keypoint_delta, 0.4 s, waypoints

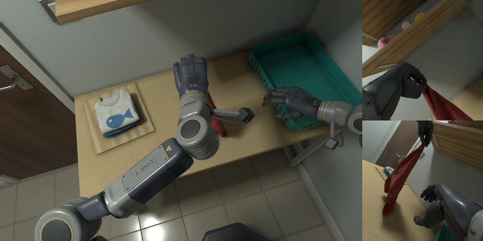R 247 658 369, -47 83 30, -69 -56 45, 52, tips 15 13 124, 21 80 125, 4 80 125, -13 81 121, -28 83 109. L 0 466 386, -5 74 67, 3 67 -74, 0, tips 15 -47 121, 20 -59 125, 4 -57 125, -12 -54 121, -27 -56 109. Base. Camera 1687, -8 88 46, 100 9 0

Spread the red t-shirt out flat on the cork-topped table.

R507502497491498504486485502t500500500i500501500m500500500r500500500l500501500 L506472491477491508471482512t503484493i499514495m501505498r500501500l500501500
